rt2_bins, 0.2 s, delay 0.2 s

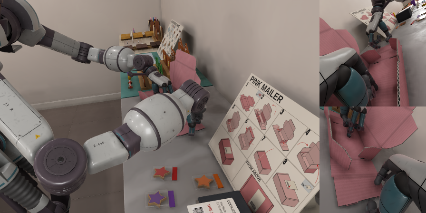R 745 -139 12, 1 8 -100, 45 89 8, 26, tips 24 26 133, 25 90 135, 8 55 93. L 676 118 19, 16 -28 -95, -56 76 -32, 0, tips 29 -54 100, 26 -60 154, 9 -54 93. Base. Camera 518 -1003 571, 10 89 -45, 99 -15 -9

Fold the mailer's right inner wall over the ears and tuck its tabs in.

0 128 128 122 128 128 128 198 128 128 128 128 128 128 128 128 128 128 128 128 128 128 128 255 128 128 128 128 128 128 128 128 128 128 128 128
